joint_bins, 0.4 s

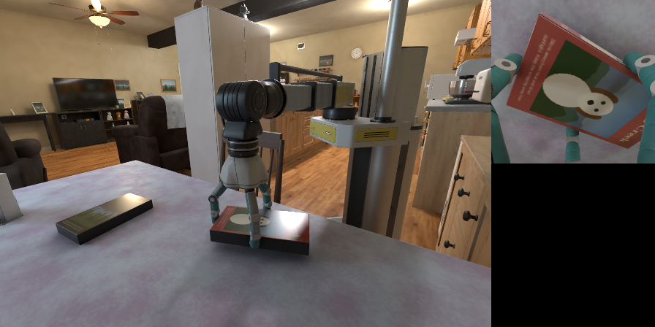R joints -49 170 170 0 -90 -109, 559 594 44, 1 0 -100, -93 36 0, 117, tips 0 -66 147, 59 34 148, -57 32 147. Torso joints 561. Camera 597 1009 302, -10 -95 -29, -99 11 -3

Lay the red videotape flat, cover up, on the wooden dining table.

128 128 128 128 128 128 183 128 128 128 128 129 128 129 129 128 128
